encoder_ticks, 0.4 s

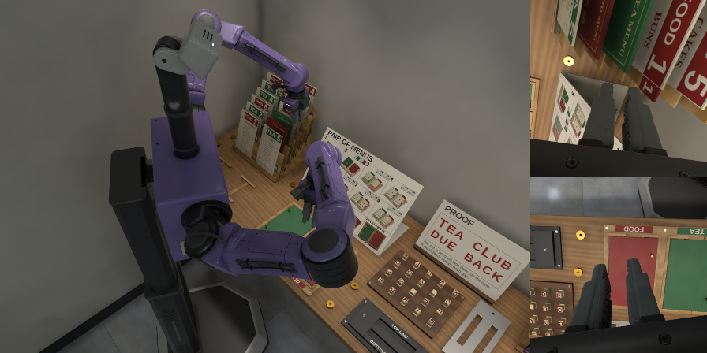R joints 122 40 70 122 -28 -111 72, 360 -136 307, -14 -19 -97, -64 77 -6, 20. L joints 161 41 6 113 -42 -64 -11, 477 366 281, 12 10 -99, 81 56 15, 14. Torso joints 831. Base. Camera 67 -757 1177, 17 68 -72, 97 -24 0
3431,2502,2843,3434,1733,781,2868,20,3878,2519,2112,3329,1571,1314,1928,14,831,0,0,2048

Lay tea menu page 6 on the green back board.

3430,2502,2842,3434,1731,781,2868,20,3805,2569,2173,3007,1812,1006,1706,14,832,0,0,2048
